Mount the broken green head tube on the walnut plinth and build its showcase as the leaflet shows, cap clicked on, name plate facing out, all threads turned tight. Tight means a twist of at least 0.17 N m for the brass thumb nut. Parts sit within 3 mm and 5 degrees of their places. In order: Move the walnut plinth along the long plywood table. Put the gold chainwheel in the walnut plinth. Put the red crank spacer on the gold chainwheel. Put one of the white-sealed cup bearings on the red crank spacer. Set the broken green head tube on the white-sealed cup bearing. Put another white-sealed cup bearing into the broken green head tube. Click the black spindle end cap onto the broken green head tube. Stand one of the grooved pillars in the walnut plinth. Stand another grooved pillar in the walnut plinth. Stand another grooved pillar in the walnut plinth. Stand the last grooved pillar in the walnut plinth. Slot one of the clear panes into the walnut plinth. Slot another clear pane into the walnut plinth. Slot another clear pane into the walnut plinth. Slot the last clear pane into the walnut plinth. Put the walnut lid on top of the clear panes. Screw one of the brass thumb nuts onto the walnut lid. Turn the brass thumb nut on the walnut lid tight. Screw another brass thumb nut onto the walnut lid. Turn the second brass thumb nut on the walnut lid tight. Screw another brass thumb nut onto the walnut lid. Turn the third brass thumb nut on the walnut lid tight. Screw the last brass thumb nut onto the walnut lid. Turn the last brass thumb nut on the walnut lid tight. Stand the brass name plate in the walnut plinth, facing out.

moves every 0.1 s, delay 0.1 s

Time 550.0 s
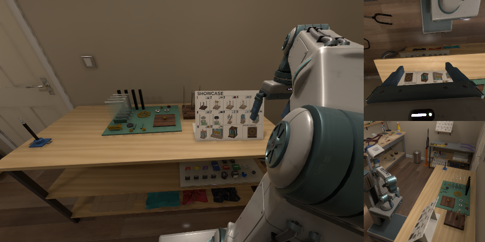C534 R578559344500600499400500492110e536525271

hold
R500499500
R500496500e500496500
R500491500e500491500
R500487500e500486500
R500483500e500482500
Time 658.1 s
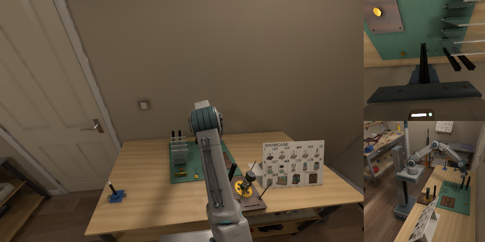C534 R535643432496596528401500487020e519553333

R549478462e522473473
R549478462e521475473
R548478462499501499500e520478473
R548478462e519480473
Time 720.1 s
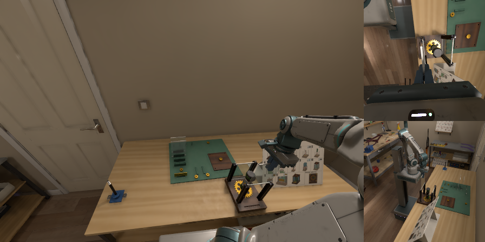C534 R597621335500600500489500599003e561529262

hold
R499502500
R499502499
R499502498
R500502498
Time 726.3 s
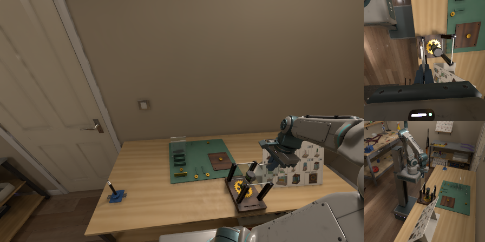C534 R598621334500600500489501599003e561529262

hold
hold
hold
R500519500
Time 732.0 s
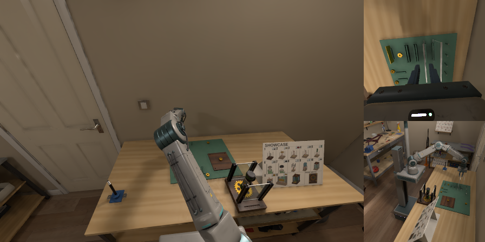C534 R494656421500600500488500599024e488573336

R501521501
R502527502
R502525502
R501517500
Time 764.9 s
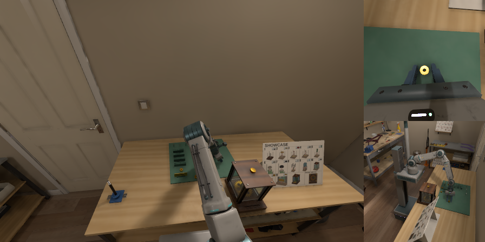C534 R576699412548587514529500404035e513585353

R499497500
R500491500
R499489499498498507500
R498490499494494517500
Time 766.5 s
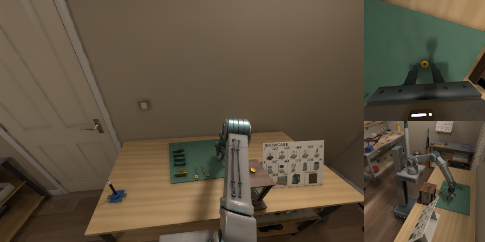C534 R574697411500600500544500410035e553578350

R501511500
R500503500500500500500
hold
hold
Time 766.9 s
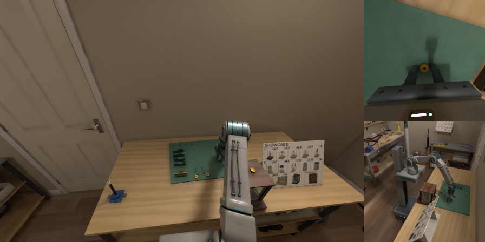C534 R575700411500600500544500410035e554580351

R500500499500500500477
hold
hold
hold
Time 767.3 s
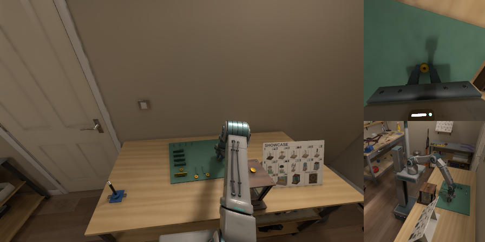C534 R575700411500600500544500410024e554580350

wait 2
R500484500500498500500
R500466499500496500500
R500448495500493500500
R500441488500491500500
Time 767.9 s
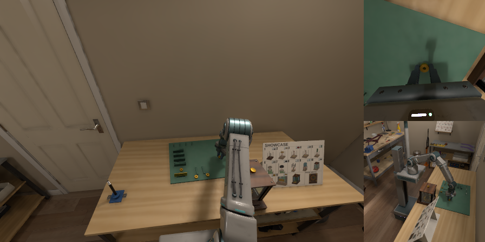C534 R575688410500600500548500413024e553572346

R501438481500488500500e495456470
R501441474499487500500e495456466
R501446465499486500500e497456461
R501451457499486500500
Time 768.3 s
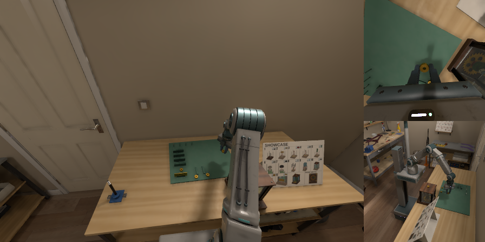C534 R575663400501600500563500423024e552553332

R502458450499486500500
R501464445499486500500
R501470442499487500500
R502475441499488500500
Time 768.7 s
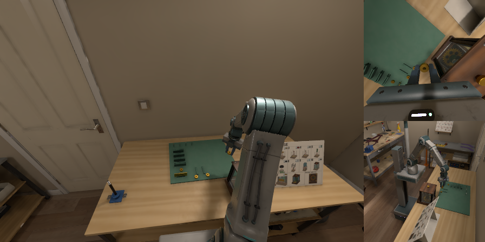C534 R575648378501600500577500437024e550538311

R502482451499491500500
R501489466499494500500
R501496483
R500501494
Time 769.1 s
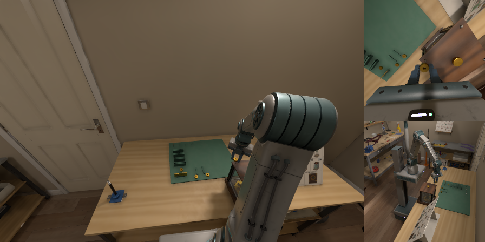C534 R576642363501600500583499444024e547531298

hold
hold
hold
R504508505
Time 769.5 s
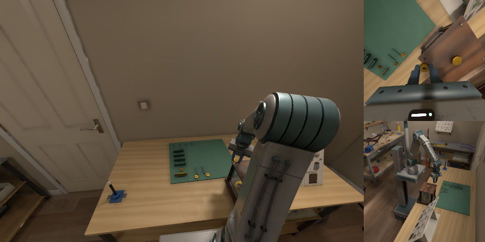C534 R576643363501600499583499444024e547531298

R507516509
R507515507
R503509503
R500504499
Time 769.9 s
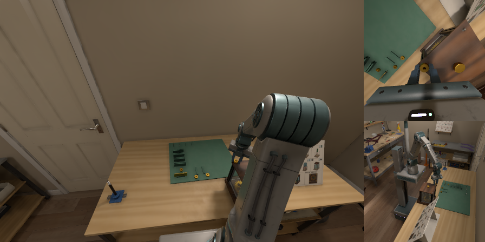C534 R578648365501600499583499444024e550534303

R499504500
R500503500
R501502500501504500500
R501501501501524500500
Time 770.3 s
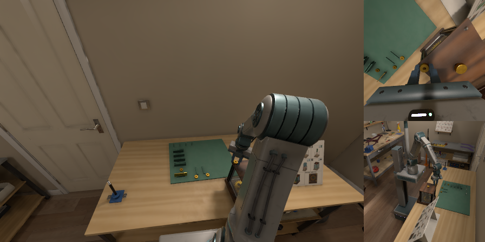C534 R578649365501600500582499443024e550534303

R501502501500547500500
R501501501500560500500
R501501501500562500500
R501501501500562500500e486501507
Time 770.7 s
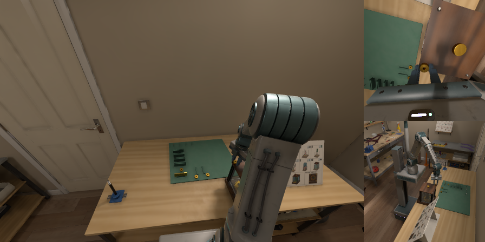C534 R578649365500600500520500402024e547534305

R501501501500563500500
R501501501500563499500
R501501501500558499500
R501499501500538500500
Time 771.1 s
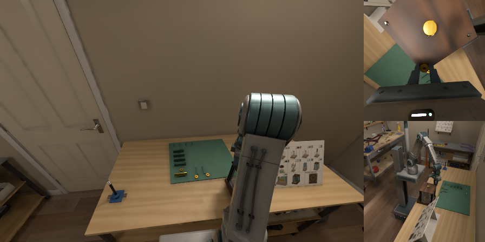C534 R578649365501600499438500421024e542535308

R501496501
hold
hold
R501498501501523499500
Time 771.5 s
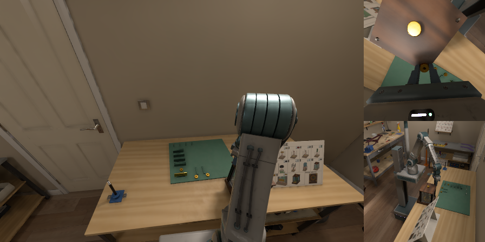C534 R578649365500600499428500430024e541535307

R501500501501547499500
R501501501500558500500
R501501501500558500500
R501501501500558500500
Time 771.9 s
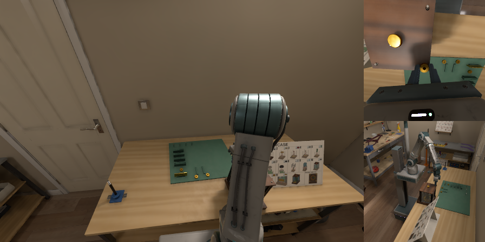C534 R578649365501600499400500496024e537535310

R501501501501558500500e485504507
R501501500501558499500
R501501500500558499500
R501501500500558500500
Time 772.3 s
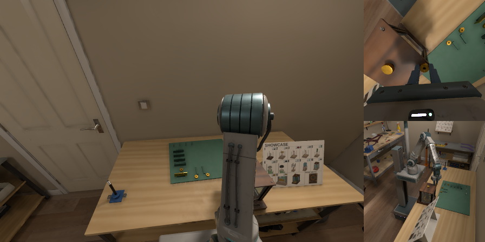C534 R578649365501600500430501571024e531537312

R501501500500558500500
R501501500500558500500
R501501500501558500500e481508511
R501501500501558500500
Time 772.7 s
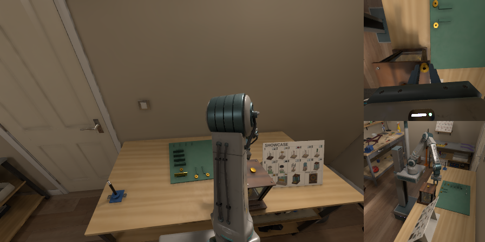C534 R578649365500600500506500600024e525539316

R501501500500558500500
R501501500500558500500
R500501500500558499500
R500501500500558499500
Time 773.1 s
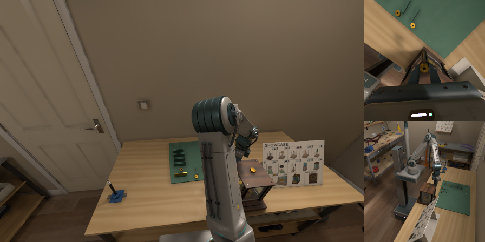C534 R578649365500600500578500563024e517544321

R500501500500558500500e476518516
R501501500500558500500
R501501500500558499500
R501501501500558499500
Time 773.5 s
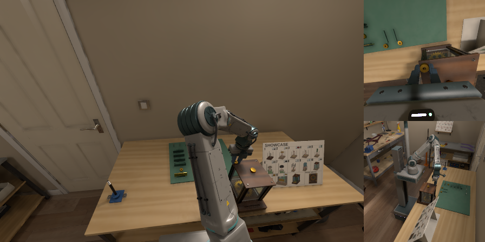C534 R578649365500600500599500484024e508551327

R501501501500558500500
R501501501500558500500
R501501501500554499500
R501501501500534499500e488518510
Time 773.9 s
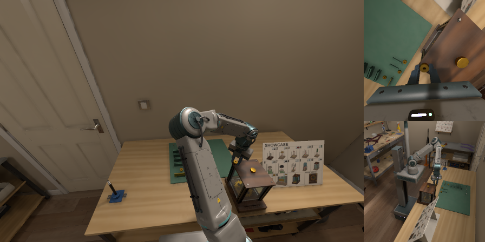C534 R577649365500600499556499417024e500560333

R501501501500513499500
hold
hold
R501501501500500500510
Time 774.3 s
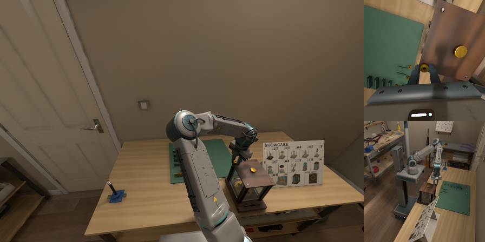C534 R577649365501600499546499411024e499562335

R501501501500500500508
R501501500500495500500
R500500499500474500500
R500500499500453500500
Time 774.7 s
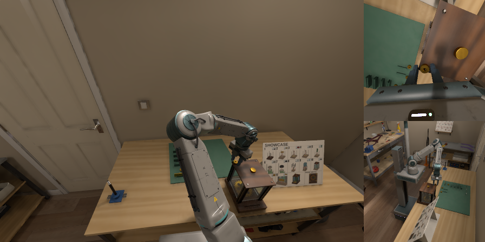C534 R578649365501600499558499419032e501560334

R500500500500441500500
R500500500500438500500
R499500500500438500500
R500499500500438500500e519480485
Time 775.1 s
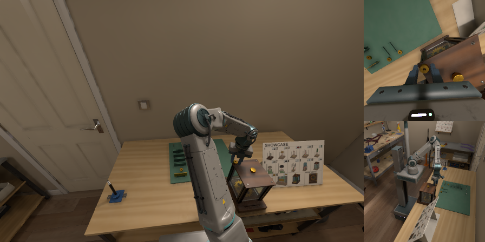C534 R578649365500600500600499492032e509550327

R500499500500438500500
R500500500500438500500
R500500499500438500500
R500499499500438500500
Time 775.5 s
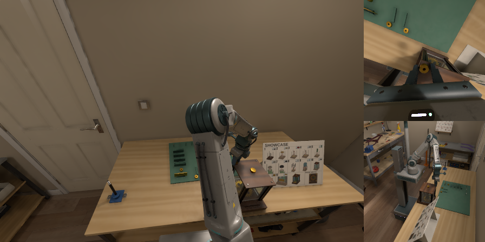C534 R578650365501600500569500573032e518543321

R499499500500439500500
R500500501500439500500
R500500500500438500500
R500500500500438500500
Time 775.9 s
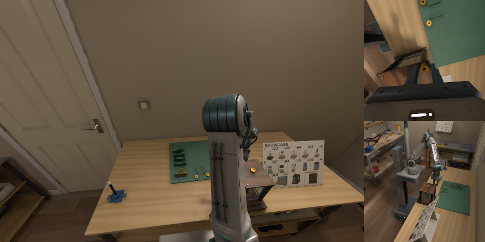C534 R578650365501600500487500599032e527538315

R500499500500438500500
R500500500499438499500e513496493
R500500500500438499500
R499500500500438500500
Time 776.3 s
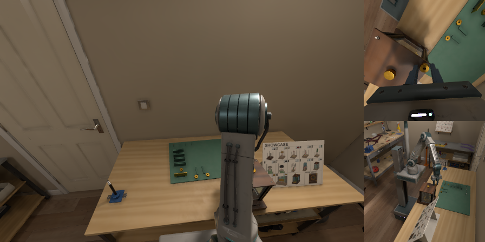C534 R577650365501600500414501552032e533536311

R500499499499439500500
R500500499499439500500
R500500500500438500500
R500500500500438500500
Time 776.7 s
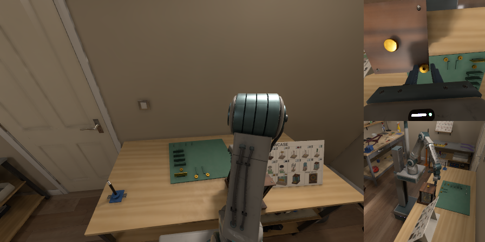C534 R577649365501600500406501466032e539535308

R500500500500438500500
R500500500499438500500
R500500500500438500500e508499497
R500500500500438500500
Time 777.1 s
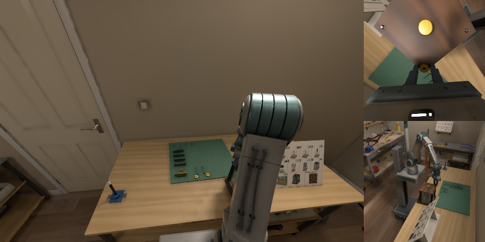C534 R577650365501600500468500405032e544534306

R500500500500438500500
R500499500500439500500
R500499500500439500500
R500500500500441500500
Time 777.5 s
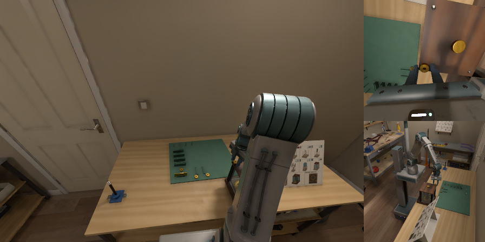C534 R577649365501600500553499415032e548534304

R500500500500457500500
R501500500500477500481
R500500500500491500500
hold
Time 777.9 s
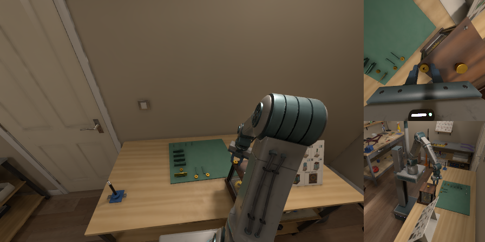C534 R577650365501600500583499444032e550534304

R500500500
hold
hold
R500500500500504500500
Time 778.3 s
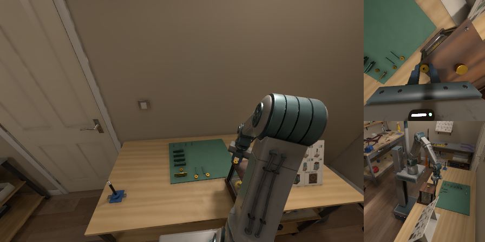C534 R578650365501600500583499444023e550534303

R500500500500524500500
R500500500500545500500
R500500500500556500500
R500500500500559500500
